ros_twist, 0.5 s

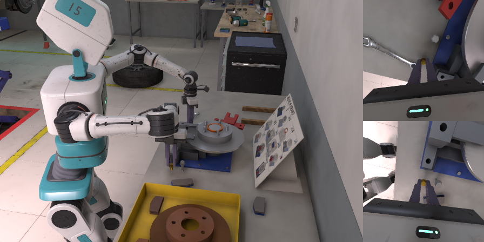R 407 -48 45, 0 -1 -100, 97 -25 0, 16. L 547 305 45, 0 0 -100, 12 -99 0, 16. Base. Camera 281 -1277 909, 12 88 -47, 99 -14 0

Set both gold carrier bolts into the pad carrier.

right_twist: {linear: {x: 0.017, y: 0.056, z: 0.116}, angular: {x: 0.00, y: 0.00, z: 1.32}}
right_gripper: {position: 0.000}
left_twist: {linear: {x: -0.070, y: -0.095, z: 0.124}, angular: {x: 0.01, y: 0.01, z: 1.01}}
left_gripper: {position: 0.000}
cmd_vel: {linear: {x: 0.000, y: 0.000}, angular: {z: 0.000}}
